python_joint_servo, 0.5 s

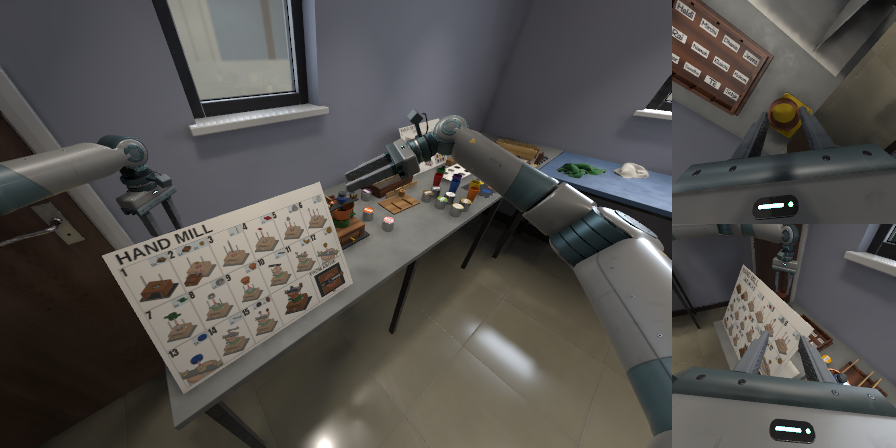R joints 83 28 -66 76 -53 67 -53, 692 25 359, -10 88 -46, 99 10 -1, 56. L joints 103 65 -103 81 96 -89 -77, 610 561 190, -1 0 -100, -100 4 1, 57. Torso joints 702. Base. Camera 143 11 640, 78 8 -62, 10 -100 0
right.servo_j([1.445, 0.482, -1.152, 1.328, -0.926, 1.169, -0.918])
right.gripper.move(0.056)
left.servo_j([1.790, 1.143, -1.802, 1.416, 1.669, -1.559, -1.350])
left.gripper.move(0.057)
torso.move(0.702)
base.move(0.000, 0.000, 0.000)

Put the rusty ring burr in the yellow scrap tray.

right.servo_j([1.443, 0.483, -1.151, 1.329, -0.925, 1.168, -0.919])
left.servo_j([1.600, 1.133, -1.838, 1.263, 1.655, -1.345, -1.406])
left.gripper.move(0.047)
torso.move(0.703)
